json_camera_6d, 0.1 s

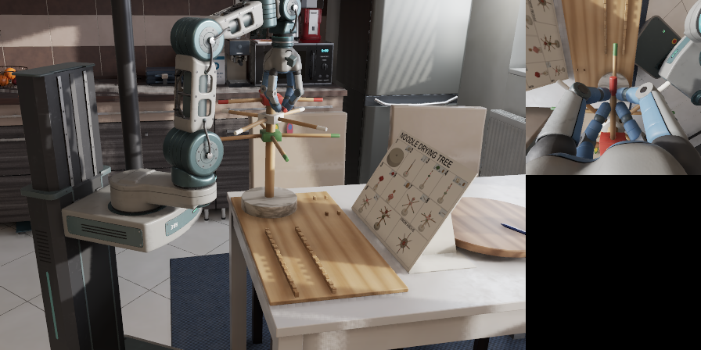R 52 -195 1471, -1 94 34, -85 -19 50, 17, tips 0 -18 157, 18 0 157, 0 18 157, -18 0 157. Base. Camera 1439, 1 -94 -34
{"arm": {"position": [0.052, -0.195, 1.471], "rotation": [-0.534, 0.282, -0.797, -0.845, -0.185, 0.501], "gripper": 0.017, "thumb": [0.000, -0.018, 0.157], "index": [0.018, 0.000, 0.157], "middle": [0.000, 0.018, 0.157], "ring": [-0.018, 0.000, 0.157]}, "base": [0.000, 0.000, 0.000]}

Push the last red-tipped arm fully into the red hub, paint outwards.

{"arm": {"position": [0.050, -0.197, 1.478], "rotation": [-0.534, 0.282, -0.797, -0.845, -0.186, 0.501], "gripper": 0.002, "thumb": [0.000, -0.010, 0.152], "index": [0.004, -0.001, 0.149], "middle": [0.000, 0.005, 0.151], "ring": [-0.005, -0.001, 0.150]}, "base": [0.000, 0.000, 0.000]}
